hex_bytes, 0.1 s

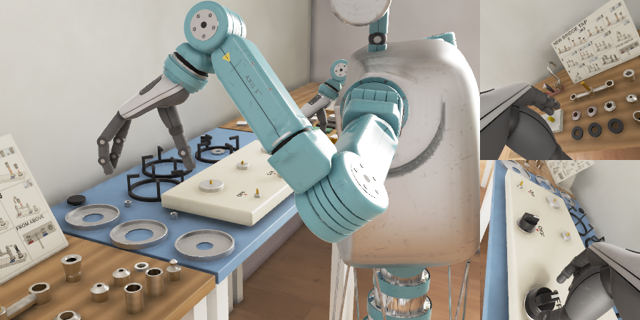R 204 523 1693, 0 100 0, -96 0 -29, 30, tips 15 15 125, 15 78 126, 7 44 74. L -139 286 823, 0 100 0, 100 0 -1, 96, tips 15 12 123, 21 -106 124, 4 -106 125. Base. Camera 628, -1 33 95, 100 2 0

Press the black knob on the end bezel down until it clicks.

7FA7A07F5800800800B5D800800800800800800800800800800800800800800800000800800800800800800800800800800800800
